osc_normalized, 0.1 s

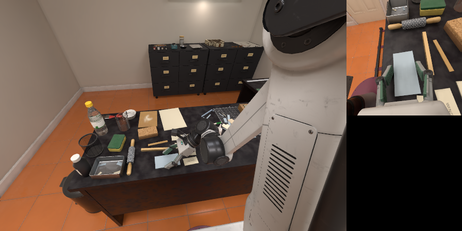R 420 171 769, -2 71 -71, 100 3 0, 64. Base. Camera 65 188 1338, 76 -11 -64, -14 -99 0

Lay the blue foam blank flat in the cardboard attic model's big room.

[0.002, 0.000, 0.084, 0.000, 0.000, 0.000, 0.00, 0.000, 0.000, 0.000]
